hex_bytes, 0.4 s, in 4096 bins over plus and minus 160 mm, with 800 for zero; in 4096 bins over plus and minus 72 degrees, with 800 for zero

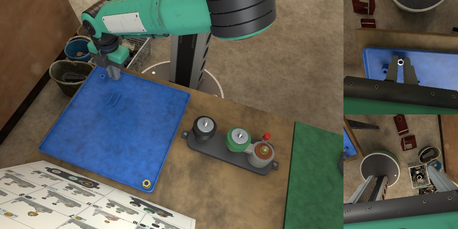R -436 312 690, 1 100 0, -90 0 44, 110. L -160 612 522, 0 100 1, 90 0 -44, 12. Camera 1472, 3 85 52, 100 -4 0

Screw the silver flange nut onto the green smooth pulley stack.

8008008008008008000007FA84B6CC7F37F97C7FEE
